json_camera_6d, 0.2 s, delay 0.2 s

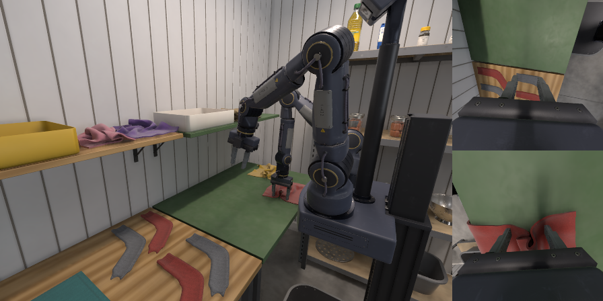R 306 256 1216, 0 96 27, -82 -16 55, 70. L 49 49 852, -18 91 37, 80 36 -49, 41. Base. Camera 585, 1 -96 -27
{"right": {"position": [0.306, 0.256, 1.216], "rotation": [-0.575, 0.222, -0.787, -0.818, -0.157, 0.554], "gripper": 0.070}, "left": {"position": [0.049, 0.049, 0.852], "rotation": [0.579, -0.211, 0.787, 0.796, 0.357, -0.489], "gripper": 0.041}, "base": [0.000, 0.000, 0.000]}

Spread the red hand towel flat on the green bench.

{"right": {"position": [0.241, 0.275, 1.155], "rotation": [-0.574, 0.216, -0.790, -0.819, -0.156, 0.553], "gripper": 0.070}, "left": {"position": [0.048, 0.049, 0.852], "rotation": [0.579, -0.211, 0.787, 0.796, 0.357, -0.490], "gripper": 0.041}, "base": [0.000, 0.000, 0.000]}
